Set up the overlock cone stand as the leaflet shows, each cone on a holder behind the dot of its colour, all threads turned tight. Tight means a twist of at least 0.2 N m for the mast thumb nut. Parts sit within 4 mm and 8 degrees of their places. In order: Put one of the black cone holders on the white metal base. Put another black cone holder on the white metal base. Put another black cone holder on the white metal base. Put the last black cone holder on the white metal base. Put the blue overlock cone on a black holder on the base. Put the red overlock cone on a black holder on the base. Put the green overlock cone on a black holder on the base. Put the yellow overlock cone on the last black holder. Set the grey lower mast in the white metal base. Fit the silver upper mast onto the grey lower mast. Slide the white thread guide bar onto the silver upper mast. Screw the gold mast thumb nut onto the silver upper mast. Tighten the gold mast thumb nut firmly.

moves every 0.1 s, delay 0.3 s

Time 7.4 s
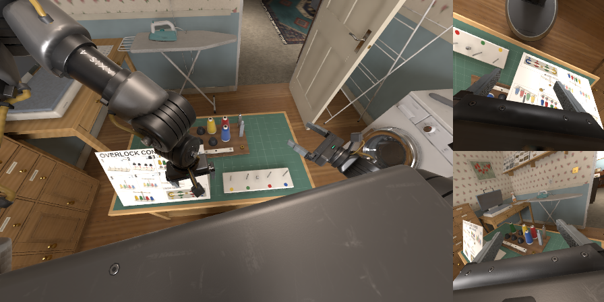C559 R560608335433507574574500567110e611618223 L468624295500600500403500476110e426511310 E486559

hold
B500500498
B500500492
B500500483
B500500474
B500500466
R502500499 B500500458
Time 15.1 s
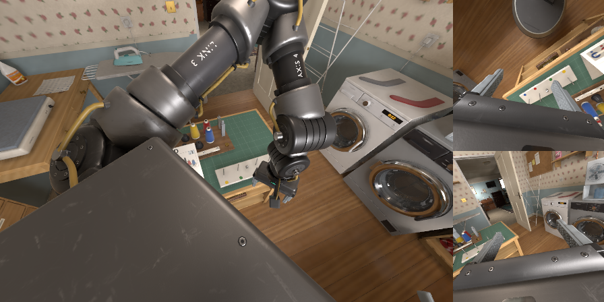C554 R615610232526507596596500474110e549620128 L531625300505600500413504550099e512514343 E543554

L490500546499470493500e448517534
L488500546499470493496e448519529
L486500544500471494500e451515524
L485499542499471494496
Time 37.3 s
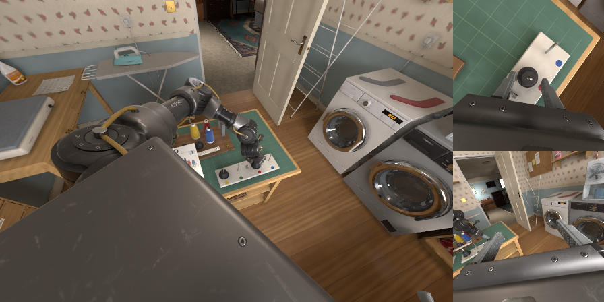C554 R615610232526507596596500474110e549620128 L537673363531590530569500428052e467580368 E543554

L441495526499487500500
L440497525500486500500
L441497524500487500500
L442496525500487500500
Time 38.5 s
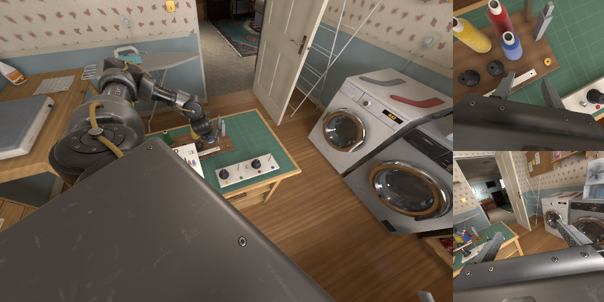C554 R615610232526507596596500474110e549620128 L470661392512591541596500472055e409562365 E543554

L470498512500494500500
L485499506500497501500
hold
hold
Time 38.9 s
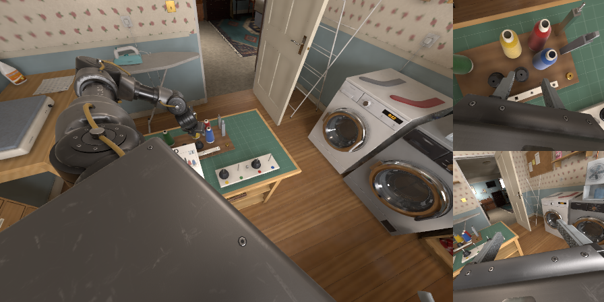C554 R616610232526507596596500474110e549620128 L453660399507591542599499484055e398559359 E543554

L500500500
hold
L500506500
L500517500
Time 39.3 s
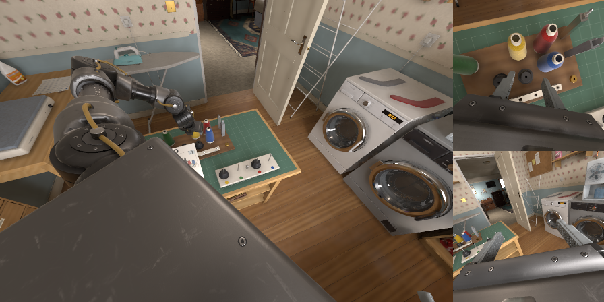C554 R615610232526507596596500474110e549620128 L452660400506591542599500486055e398559359 E543554

L501531500
L501542500
L501546499500500499500e522520509
L500543499e520520507
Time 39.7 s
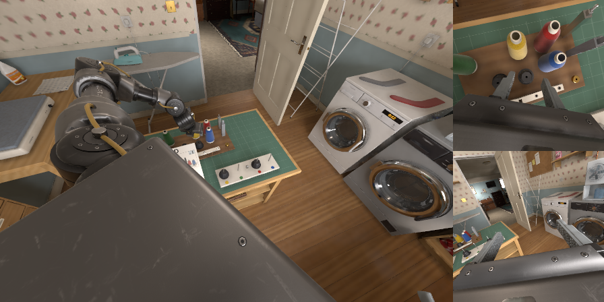C554 R615610232526507596596500474110e549620128 L452666400506591542599501486055e400561360 E543554

L500534500
L500525499
L500514499
L500506499
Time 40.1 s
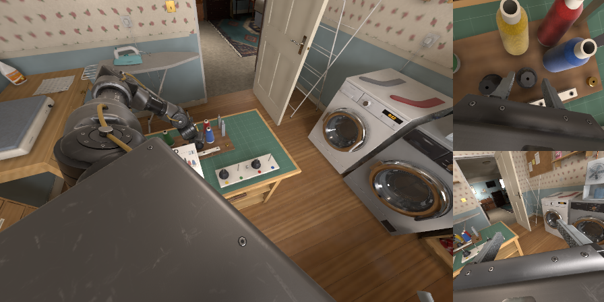C554 R615610232526507596596500474110e549620128 L452681400506591542599500486055e406567362 E543554

hold
L500500500
L500500500500500500471
hold
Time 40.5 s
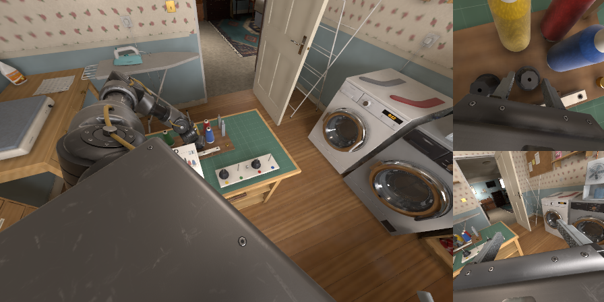C554 R615610232526507596596500474110e549620128 L452687399506591542599500486055e409572363 E543554

hold
hold
hold
hold
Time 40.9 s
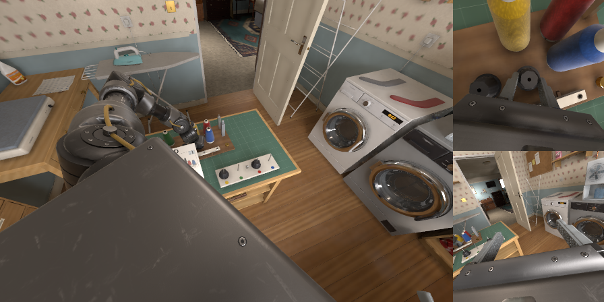C554 R615610232526507596596500474110e549620128 L452687399506591542599500486040e410572363 E543554

L500487500
L500474500
L500458500
L504450499
L520452495500503500500
L537464490500507501500
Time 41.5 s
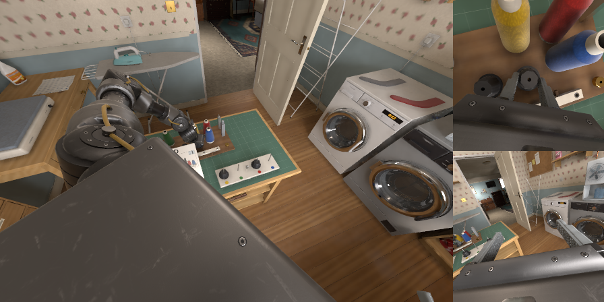C554 R615610232526507596596500474110e549620128 L452682399506591542599500486040e407569362 E543554

L552479486500511501500e525498514
L559491486500512500500e536502518
L561498484499512500500e542508518
L560500483499512500500e544508517
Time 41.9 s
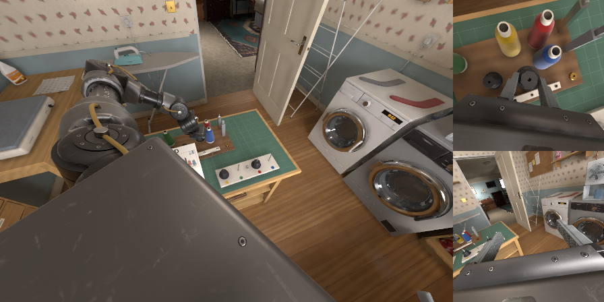C554 R616610232526507596596500474110e549620128 L459665398508591542598500482040e404562362 E543554

L560500483500512500500
L560499484500512500500
L560500483500512500500
L561499483500512500500
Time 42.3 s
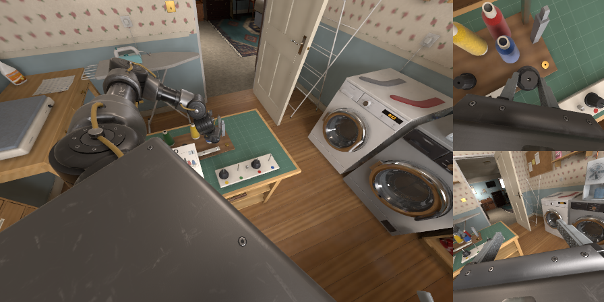C554 R615610232526507596596500474110e549620128 L481662391514591539594500466040e418564368 E543554

L560500483500512500500
L560499483500512499500
L559499483500512499500e551505499
L559499483500512500500e552502498
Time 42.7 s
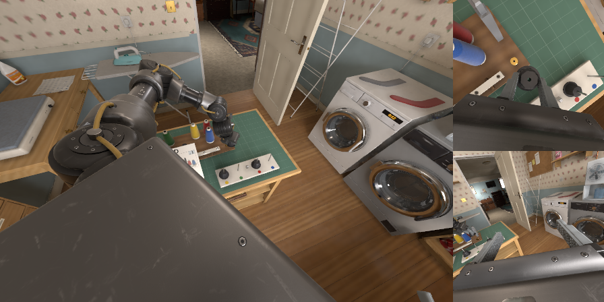C554 R615610232526507596596500474110e549620128 L508662384521591536586500449040e443568373 E543554

L559500483500512500500e552502495
L559500483500512500500
L558500484500511499500
L552501485500510499500
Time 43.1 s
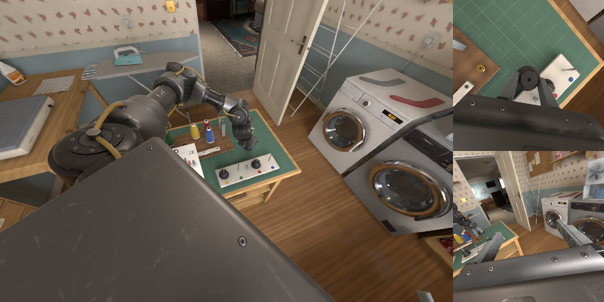C554 R615610232526507596596500474110e549620128 L531662377527591532577500436040e463569372 E543554

L540506488500508499500
L525509492500505500500
L511508496500503500500
hold
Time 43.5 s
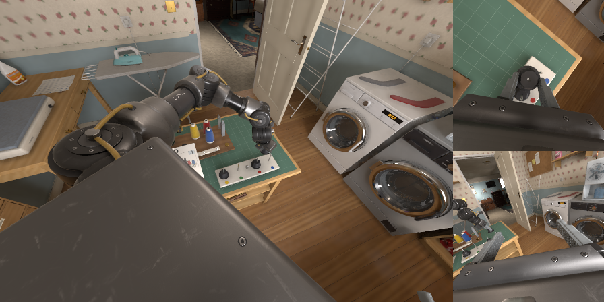C554 R615610232526507596596500474110e549620128 L551663371531591528568499426040e476571369 E543554

L500500500
hold
hold
L500501500
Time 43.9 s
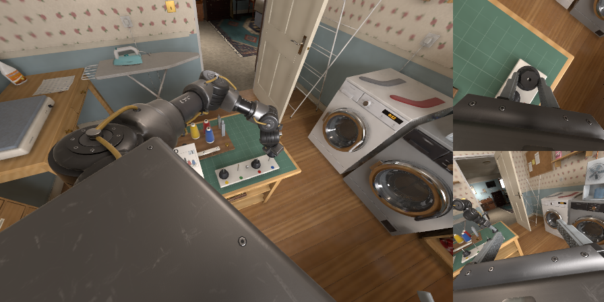C554 R615610232526507596596500474110e549620128 L558665369533591526564499423040e482573367 E543554

L500503501501500500500
L500505501
L500505500
L500504500
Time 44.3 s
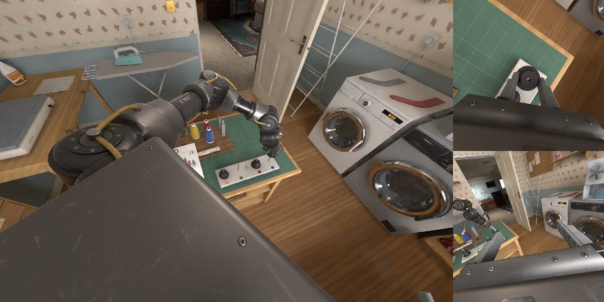C554 R615610232526507596596500474110e549620128 L558665369533591526564499423040e482573367 E543554

L499504500
L499503500
L500502500
hold
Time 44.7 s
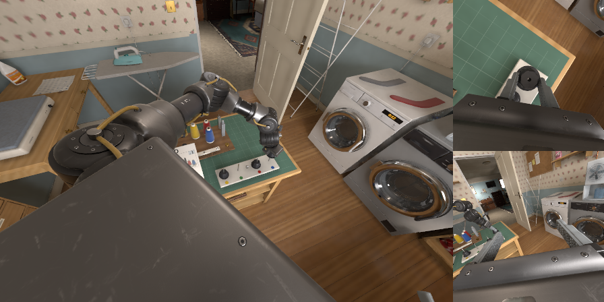C554 R615610232526507596596500474110e549620128 L558667369533591527564500423040e482574366 E543554

L500500500
hold
L500501500
L500508500
